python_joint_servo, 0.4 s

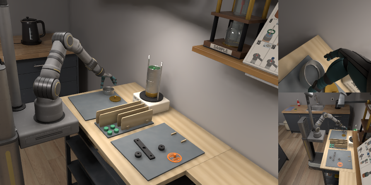R joints -48 40 -15 96 -63 21 98, 535 266 909, 12 -1 -99, 99 -4 12, 81, tips 13 -11 103, 20 88 105, 5 89 105. Torso joints 579. Base. Camera -255 -1155 1663, 54 72 -44, 82 -56 8
arm.servo_j([-0.846, 0.702, -0.259, 1.683, -1.091, 0.367, 1.702])
arm.gripper.move(0.081)
arm.move_thumb(0.013, -0.011, 0.103)
arm.move_index(0.020, 0.088, 0.105)
arm.move_middle(0.005, 0.089, 0.105)
torso.move(0.579)
base.move(0.000, 0.000, 0.000)

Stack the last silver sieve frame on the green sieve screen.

arm.servo_j([-0.888, 0.789, -0.321, 1.665, -1.143, 0.309, 1.808])
arm.move_thumb(0.013, -0.010, 0.104)
arm.move_index(0.020, 0.089, 0.105)
